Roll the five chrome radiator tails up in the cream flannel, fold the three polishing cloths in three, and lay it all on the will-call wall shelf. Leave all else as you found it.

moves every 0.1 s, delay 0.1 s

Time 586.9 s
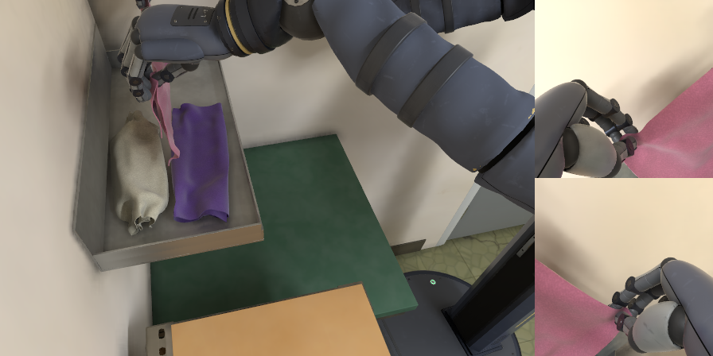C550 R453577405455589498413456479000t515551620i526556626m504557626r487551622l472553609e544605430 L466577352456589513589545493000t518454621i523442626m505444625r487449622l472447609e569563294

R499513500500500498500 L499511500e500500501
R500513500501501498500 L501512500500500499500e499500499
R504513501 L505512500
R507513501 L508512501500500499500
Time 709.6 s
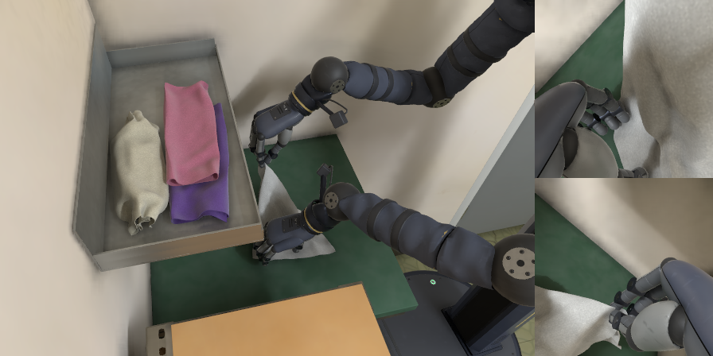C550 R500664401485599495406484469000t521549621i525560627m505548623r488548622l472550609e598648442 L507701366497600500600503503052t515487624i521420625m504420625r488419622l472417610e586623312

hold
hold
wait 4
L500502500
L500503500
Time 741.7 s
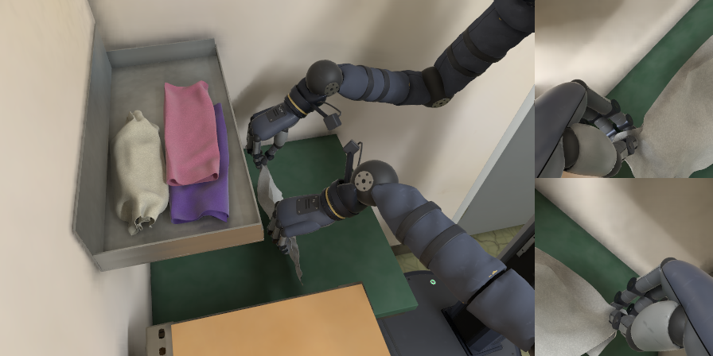C550 R498666403486599495406485470000t521549621i525560627m505548623r488548622l472550609e598648442 L510667354487599500599513496000t519453621i524442626m504448623r488450622l473448609e587619286

R500488499 L500488499
R500491499 L500490499
R500493499 L500492500
hold
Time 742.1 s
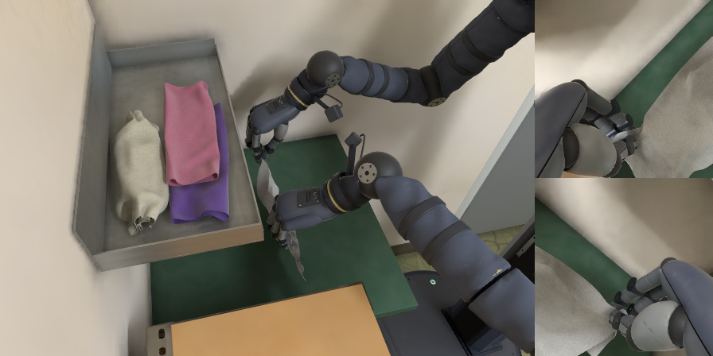C550 R498661402486599495406485470000t521549621i525560627m505548623r488548622l472550609e595647442 L509662354486599500599514497000t519453621i524442626m504448623r488450622l473448609e586617285

R500499500 L500499500500500501500
hold
hold
hold
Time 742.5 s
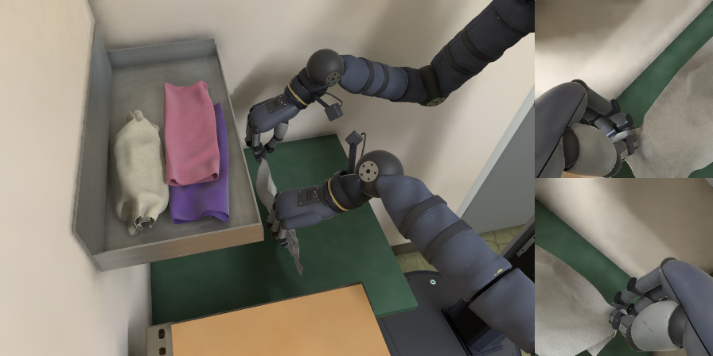C550 R498661402486599495406485470000t521549621i525560627m505548623r488548622l472550609e595647442 L509662354485599500599515497000t519453621i524442626m504448623r488450622l473448609e586616285

hold
hold
hold
hold
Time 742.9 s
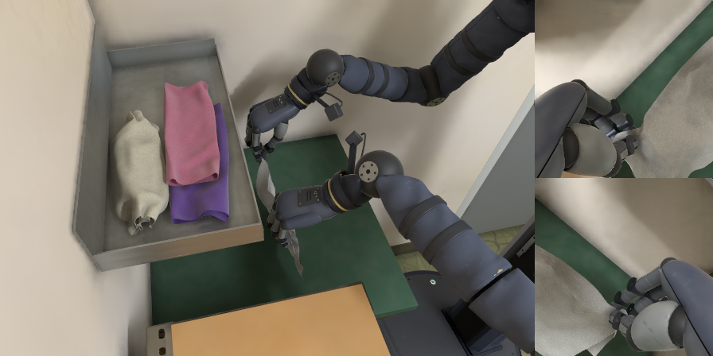C550 R498661402486599495406485470000t521549621i525560627m505548623r488548622l472550609e595647442 L509662354485599500599515497000t519453621i524442626m504448623r488450622l473448609e586616285

hold
hold
hold
hold
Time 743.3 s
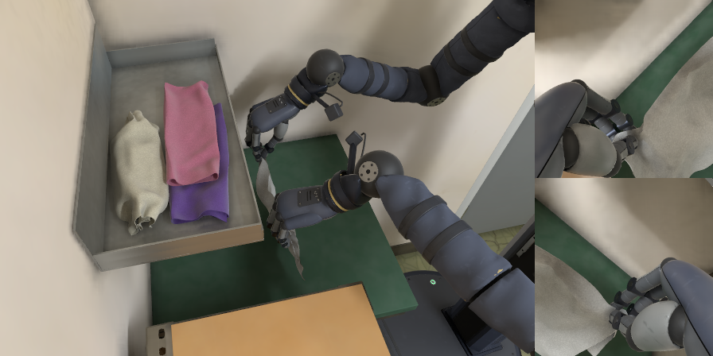C550 R498661402486599495406485470000t521549621i525560627m505548623r488548622l472550609e595647442 L509662354485599500599515497000t519453621i524442626m504448623r488450622l473448609e586616285

hold
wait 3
R501502500 L500503500
R501505501 L501506501
R501507501 L502508501
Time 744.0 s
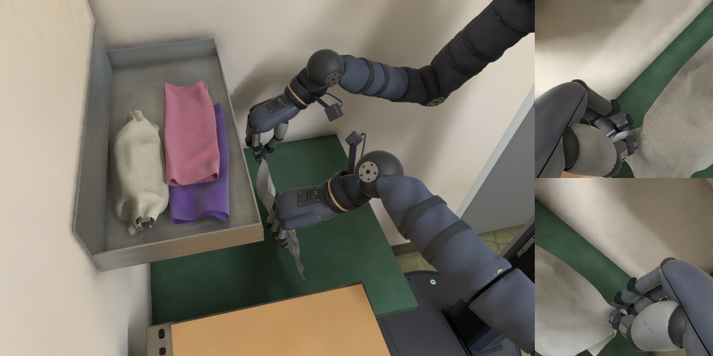C550 R498661402486599495406485470000t521549621i525560627m505548623r488548622l472550609e595647442 L509662354485599500599515497000t519453621i524442626m504448623r488450622l473448609e586617285

R502509501 L502510501
R503511502500499500500 L502512501500500499500
R503512502 L503514502
R506512503501500499500 L506514503
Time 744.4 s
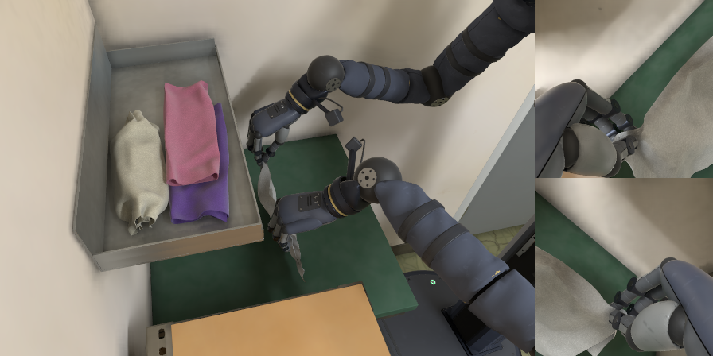C550 R499665403486599495406485469000t521549621i525560627m505548623r488548622l472550609e597647442 L510667354486599500599514497000t519453621i524442626m504448623r488450622l473448609e587619286

R509512503 L509513503
R512511504 L512510503500500499500
R515510504500500499500 L515509503e504504499
R515509504 L515509504e504504499
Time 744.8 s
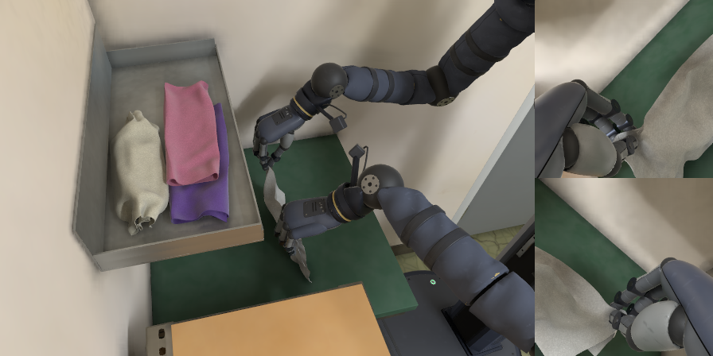C550 R502671405487599496406486469000t521549621i525560627m505548623r488548622l472550609e602648444 L514673356487599500599513497000t519453621i524442626m504448623r488450622l473448609e589622287

R515510504500500499500 L515509504500500499500
R515510504 L515509504
R515509504501500499500 L515509504500500499500
R515509504 L516508504500500499500
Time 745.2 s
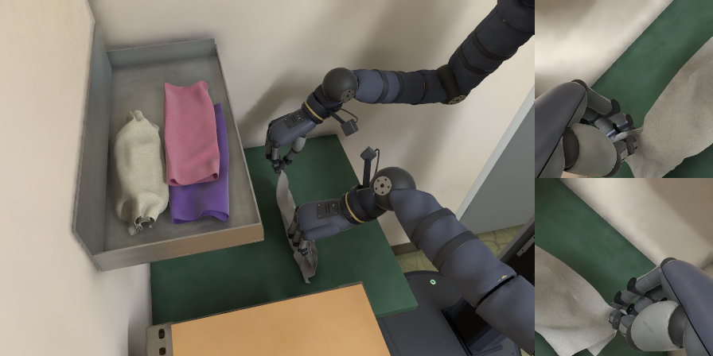C550 R509675406488599496406487469000t521549621i525560627m505548623r488548622l472550609e609648446 L520677358488599500599512497000t519453621i524442626m504448623r488450622l473448609e591624286

R515509504500500499500 L516508504500500499500
R516508504500500499500 L515508504500500499500
R516508503 L515508503
R514509503500500499500 L515508503500500499500
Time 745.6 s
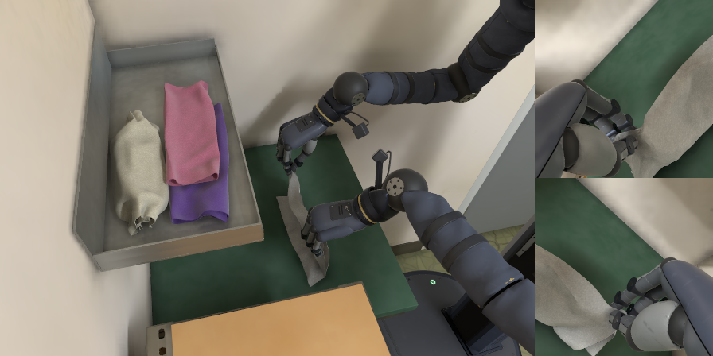C550 R516679408490599496406489469000t521549621i525560627m505548623r488548622l472550609e616648448 L527680359490599500599510497000t519453621i524442626m504448623r488450622l473448609e594628286

R513508503 L514507503500500499500e503503500
R512506503501500499500 L512507503
R510505503 L509505502500500499500
R507505502 L508504502
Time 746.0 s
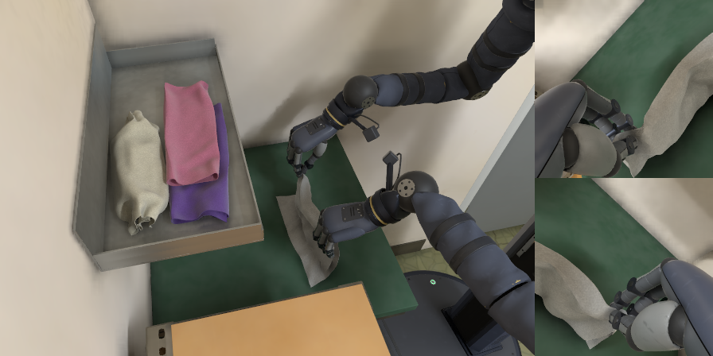C550 R522682409491600497406490469000t521549621i525560627m505548623r488548622l472550609e622648449 L533683361491600500599509497000t519453621i524442626m504448623r488450622l473448609e596629286

R505503501 L505503501
R503502500500500499500 L503502500
R501500500
hold
